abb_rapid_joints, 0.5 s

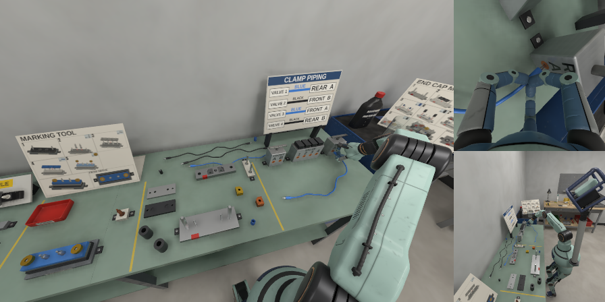R joints 59 60 58 45 47 -25, 462 -579 41, 54 -3 -84, 40 -87 29, 1, tips 0 -9 134, 5 4 130, -8 7 135. Torso joints 298. Base. Head -15 45. Camera 49 189 673, 68 -18 -71, -26 -97 0
MoveAbsJ [58.9,60.2,57.9,44.9,47.4,-24.7], vmax, fine, tool0;
g_MoveTo 1.4;
Set_thumb [0.0,-8.9,134.1];
Set_index [5.4,3.5,129.6];
Set_middle [-7.9,7.4,134.7];
Set_torso [298.5];
Set_base [0.0,0.0,0.0];
Set_head [-14.9,45.0];

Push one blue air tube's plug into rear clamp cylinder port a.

MoveAbsJ [58.6,61.2,56.2,44.5,47.7,-23.8], vmax, fine, tool0;
g_MoveTo 0.0;
Set_thumb [0.0,1.1,127.1];
Set_index [0.4,0.4,126.4];
Set_middle [4.1,-2.6,123.6];
Set_base [0.0,-0.2,0.0];
